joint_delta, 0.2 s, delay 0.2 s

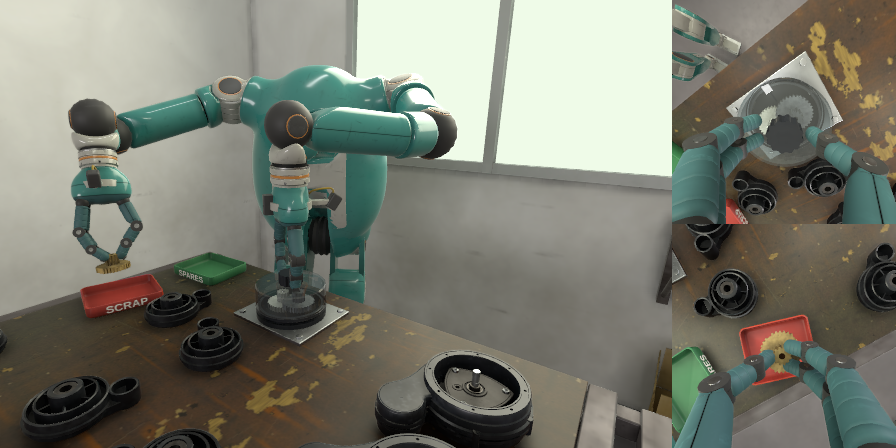R joints 55 59 -37 96 -108 81 -86, 540 -260 92, 27 19 -94, 58 -81 0, 7, tips 0 -18 145, 12 8 146, -12 6 146. L joints 79 28 -58 70 -107 95 78, 537 65 76, -1 -1 -100, 91 42 -1, 47, tips 0 33 145, 12 -32 147, -12 -30 147. Torso joints 482. Base. Camera 1113 226 325, -95 -15 -27, -15 99 1

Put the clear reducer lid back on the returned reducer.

R501500500500500500500493t500508497i500493497m500494497 L498498501500493500551499t500500501i500503500m500499500 B500500500
